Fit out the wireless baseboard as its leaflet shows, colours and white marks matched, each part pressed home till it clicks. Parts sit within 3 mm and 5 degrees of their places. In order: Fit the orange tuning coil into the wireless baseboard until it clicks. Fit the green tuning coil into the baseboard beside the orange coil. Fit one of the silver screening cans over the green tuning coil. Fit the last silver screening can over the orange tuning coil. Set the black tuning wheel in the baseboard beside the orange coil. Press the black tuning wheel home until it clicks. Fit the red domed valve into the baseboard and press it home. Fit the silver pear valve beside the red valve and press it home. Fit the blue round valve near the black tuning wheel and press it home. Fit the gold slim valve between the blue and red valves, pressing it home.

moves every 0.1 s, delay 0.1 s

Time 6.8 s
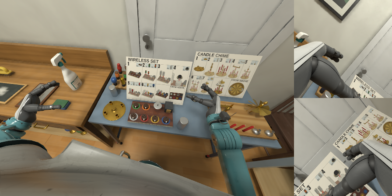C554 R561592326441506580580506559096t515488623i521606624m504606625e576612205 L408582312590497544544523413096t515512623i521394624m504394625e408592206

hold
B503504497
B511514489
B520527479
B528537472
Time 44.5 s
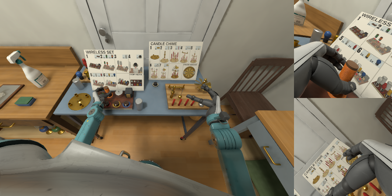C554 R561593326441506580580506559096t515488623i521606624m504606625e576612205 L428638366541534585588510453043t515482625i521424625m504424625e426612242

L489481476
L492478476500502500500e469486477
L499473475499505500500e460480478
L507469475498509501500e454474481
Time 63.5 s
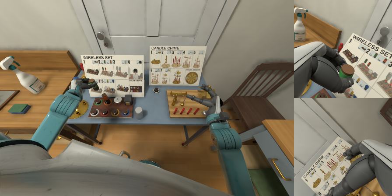C554 R561593327441505580580506559096t515488623i521606624m504606625e576612205 L425600348541551576587504451023t515472624i522434625m504433625e401600235

hold
hold
hold
hold
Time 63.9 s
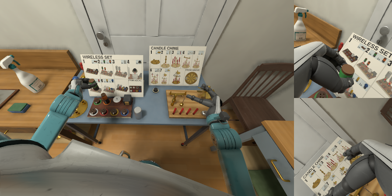C554 R561593326441506580580505559096t515488623i521606624m504606625e577612205 L425601348541551576587503451023t515472624i522434625m504433625e402600235

hold
hold
Lt503480494m500508497
hold
hold
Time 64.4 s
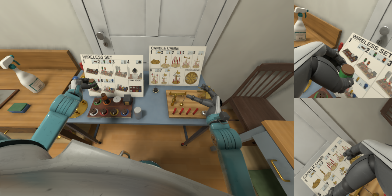C554 R561593326441506580580506559096t515488623i521606624m504606625e576612205 L425601348541551576587503451023t516472624i522434625m504434625e401600235

L498497500500495500500
L495494501500490500500
L494492502500486500500
L492493502500483500500
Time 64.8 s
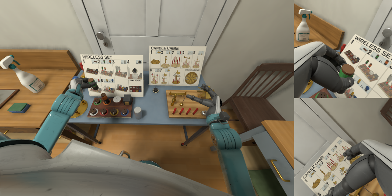C554 R561593327441506580580506559096t515488623i521606624m504606625e576612205 L423599349534551579591503459023t516472624i522434625m504434625e407604238

L491497502500482500500e526515517
L491501502499481500500e525512517
L491508502499481500500e527511515
L492514502500481500500e529511511
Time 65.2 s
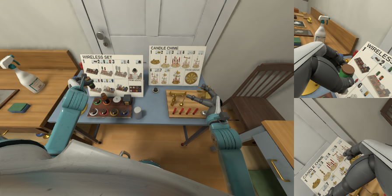C554 R561593327441506580580506559096t515488623i521606624m504606625e576612205 L419598350512551585599503484023t516472624i522434625m504434625e418610245

L492525502500482500500e528510508
L492532503500482500500e525507507
L492539503499482500500e513503509
L493540502500483500500e509501511
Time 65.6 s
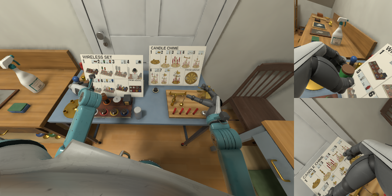C554 R561593326441506580580506559096t515488623i521606624m504606625e576612205 L414609351489551585599503511023t516472624i522434625m504434625e427612248

L494535502500486500500e504500511
L496526502500490500500e500499511
L497514501499494500500e498499508
hold
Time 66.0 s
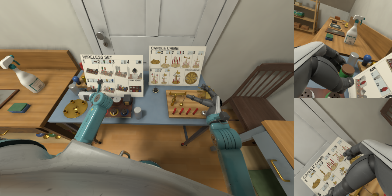C554 R561593327441506580580506559096t515488623i521606624m504606625e576612205 L411622351474551582596503529023t516472624i522434625m504434625e428612252

hold
hold
hold
L499509499500501501500
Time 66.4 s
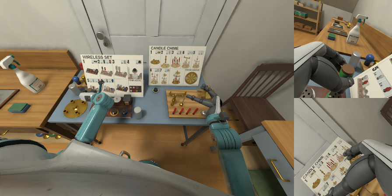C554 R561593327441506580580506559096t515488623i521606624m504606625e576612205 L411623351473552581595503530023t516472624i522434625m504434625e428612252

L499517499
L499518499500501501500
L500514499
L500510499t501480494i498514496m501508497
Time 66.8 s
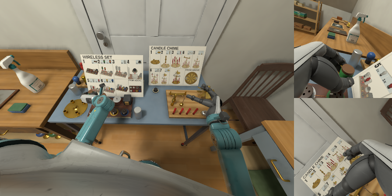C554 R561593326441506580580506559096t515488623i521606624m504606625e576612205 L411629351473551582596505529023t516472624i522434625m504434625e428612250

L501507500
L500505500
L500504500
L500503500
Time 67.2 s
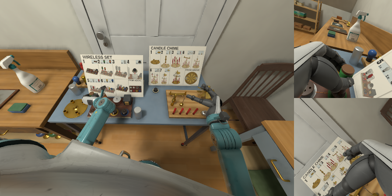C554 R561593326441506580580506559096t515488623i521606624m504606625e576612205 L411632351473551582596505528023t516472624i520434625m504434625e428612250

hold
hold
hold
L500502500t502471490i500519493m500511496
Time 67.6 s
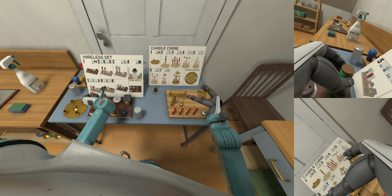C554 R561593327441506580580506559096t515488623i521606624m504606625e576612205 L411632351473551582596505528023t516472624i520434625m504434625e428613250

L500505500t502469488i500521492m500511495
L500508500500501500500t502468488i500522492m500512495
L500509500500502500500
L499509499500503500500
